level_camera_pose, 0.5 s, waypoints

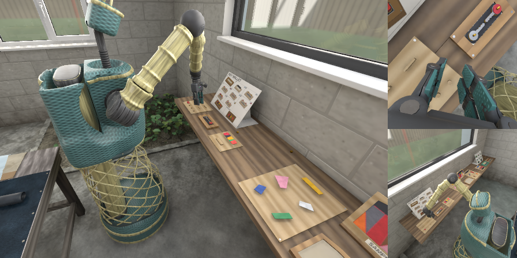R 45 636 1282, 13 97 -21, -69 -6 -72, 34. Base. Camera 733, 1 57 82, 100 -1 0
R511659571513597479431494428034 B500500500

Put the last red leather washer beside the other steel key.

R495665607511599495459500409034
